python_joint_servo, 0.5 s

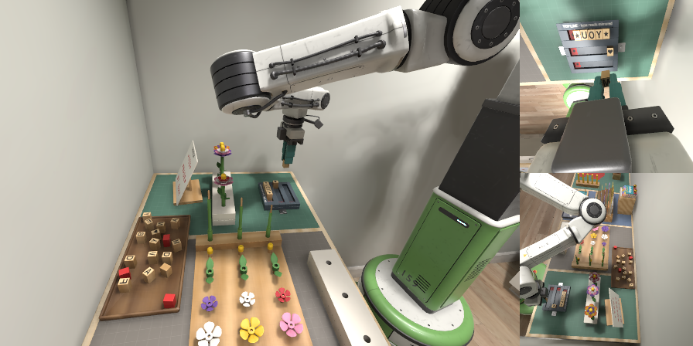R joints 17 74 118 132 121 82 29, 404 -355 141, 0 0 -100, -7 -100 0, 15. Torso joints 571. Base. Camera 798 305 508, -35 -79 -49, -93 36 8
arm.servo_j([0.292, 1.283, 2.055, 2.311, 2.111, 1.437, 0.500])
arm.gripper.move(0.015)
torso.move(0.571)
base.move(0.000, 0.000, 0.000)

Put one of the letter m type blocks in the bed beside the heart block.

arm.servo_j([0.348, 1.207, 2.178, 2.175, 2.234, 1.331, 0.626])
arm.gripper.move(0.010)
